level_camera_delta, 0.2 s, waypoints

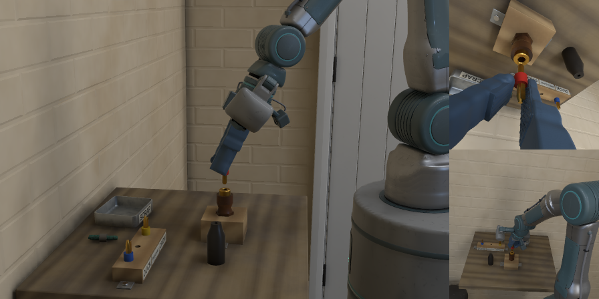R -7 307 1051, -44 89 -15, 8 -12 -99, 14. Camera 449, 0 25 97, 100 0 0

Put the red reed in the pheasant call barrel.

R499503500502501493495
